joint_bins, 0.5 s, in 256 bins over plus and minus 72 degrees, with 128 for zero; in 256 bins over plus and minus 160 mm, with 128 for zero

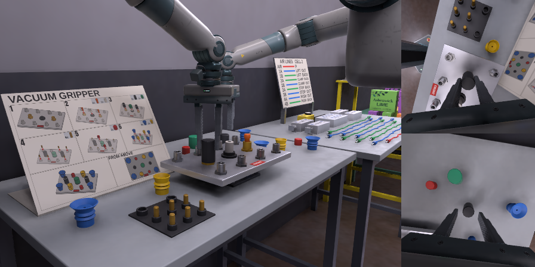R joints 86 32 -106 83 -92 71 -127, 674 -205 88, 0 0 -100, 0 -100 0, 62. L joints 101 28 -126 124 81 -59 -146, 468 125 115, 0 0 -100, 88 48 0, 38. Torso joints 821. Base. Camera -118 797 340, 66 -72 -21, -74 -68 0

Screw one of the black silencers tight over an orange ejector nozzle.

123 127 127 124 125 124 127 123 128 128 128 128 128 128 128 58 128 128 128 128
